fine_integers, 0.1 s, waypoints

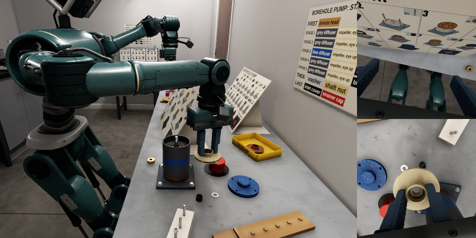R 515 -338 165, 0 -1 -100, -92 -38 0, 31. L 404 101 281, 0 0 -100, 0 -100 0, 110. Base. Camera 425 -850 457, 2 93 -37, 100 -1 1
51464,-33827,16537,26077,-17439,58,3108,40430,10136,28056,31408,34,7,11000,0,0,0

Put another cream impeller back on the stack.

45000,-26273,21633,26120,-17416,-114,2623,40440,10129,28040,31413,31,17,11000,13,-5,0
